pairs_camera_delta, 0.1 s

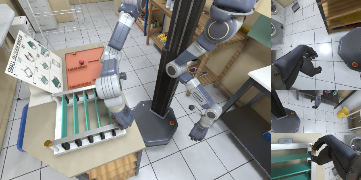R -75 132 604, -46 47 75, 85 49 21, 25, tips 15 25 125, 23 65 125, 6 66 125, -10 40 66, -21 39 60. L 379 267 882, 25 33 91, 56 -81 14, 38, tips 15 -20 124, 21 -73 125, 4 -74 125, -12 -74 122, -28 -76 110. Base. Camera 1547, 1 -64 -77

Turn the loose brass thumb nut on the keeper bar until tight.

R: position x=+3 y=-1 z=+10 rotation rx=-0.4 ry=+18.6 rz=+22.9 grip=+8 thumb thumb_x=+0 thumb_y=-1 thumb_z=+0 index index_x=+1 index_y=+10 index_z=+2 middle middle_x=+0 middle_y=+7 middle_z=+3 ring ring_x=+0 ring_y=+0 ring_z=+0 little little_x=+0 little_y=+0 little_z=+0 | L: position x=+0 y=+0 z=+0 grip=+1 thumb thumb_x=+0 thumb_y=+0 thumb_z=+0 index index_x=+0 index_y=+0 index_z=+1 middle middle_x=+0 middle_y=+0 middle_z=+0 ring ring_x=+0 ring_y=+0 ring_z=+0 little little_x=+0 little_y=+0 little_z=+0 | base forward=+0 left=+0 turn_left=+0.0
